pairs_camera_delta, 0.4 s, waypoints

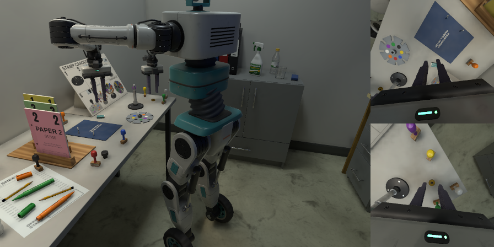R -207 -207 1515, -3 90 44, 86 -21 47, 39. L -429 -124 1190, -2 89 45, -86 21 -46, 28. Base. Camera 1313, 2 -90 -44

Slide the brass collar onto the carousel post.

R: position x=-2 y=+44 z=+20 | L: position x=+0 y=+0 z=+0 rotation rx=-0.1 ry=+0.0 rz=+0.1 | base forward=+0 left=+0 turn_left=+0.0
